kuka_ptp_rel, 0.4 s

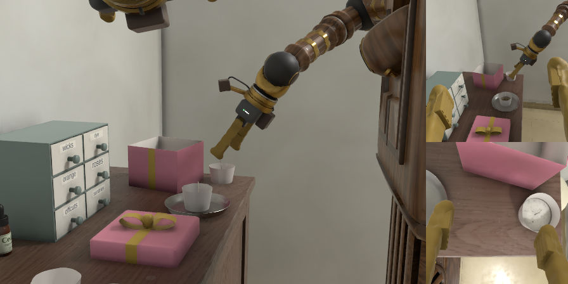R joints 104 77 47 130 34 56 86, 422 -363 103, 55 -9 -83, -19 -98 -1, 86. L joints 142 60 24 126 45 -38 57, 404 128 372, 19 -98 -6, -96 -20 20, 100. Torso joints 440. Camera 230 610 318, 22 -95 -20, -97 -23 1

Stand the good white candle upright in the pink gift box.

R: PTP_REL {A1 2.42, A2 0.56, A3 -1.28, A4 -9.06, A5 12.43, A6 -1.79, A7 -9.16}
